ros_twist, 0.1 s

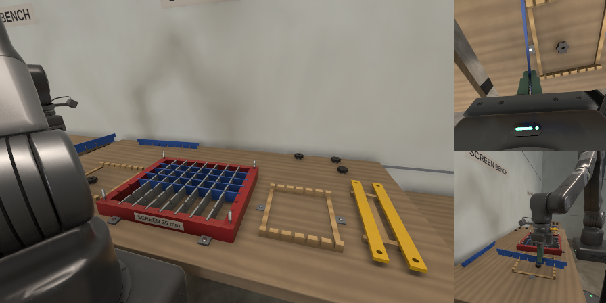R 373 445 106, -1 0 -100, -12 -99 0, 4. Base. Camera -61 -279 345, 88 30 -36, 31 -95 -2

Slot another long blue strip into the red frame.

twist: {linear: {x: -0.001, y: -0.258, z: 0.025}, angular: {x: 0.01, y: 0.02, z: -1.02}}
gripper: {position: 0.000}
cmd_vel: {linear: {x: 0.000, y: 0.000}, angular: {z: 0.00}}
